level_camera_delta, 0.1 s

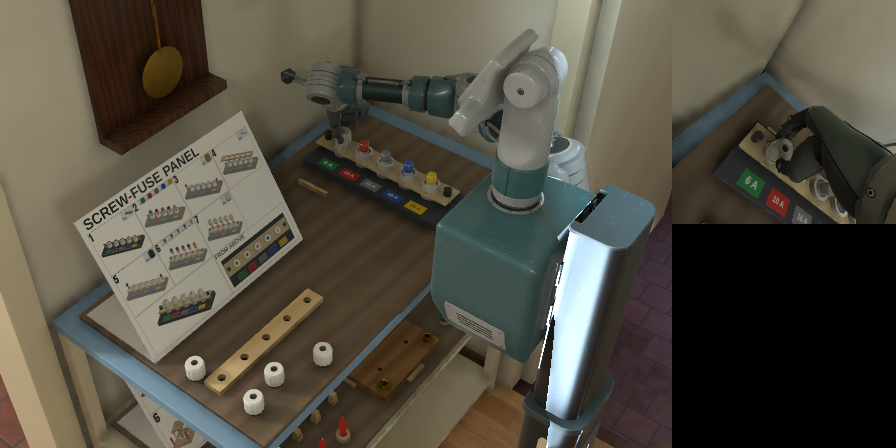R 14 1216 1650, -1 100 0, 51 0 86, 26, tips 7 25 123, 25 65 125, 7 68 125, -10 43 56, -22 42 51. Base. Camera 1309, 0 67 74, 100 0 0

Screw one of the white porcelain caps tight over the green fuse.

R501501499499501500502t500499500i500501500m500501500r499500500l500500500 B500500500
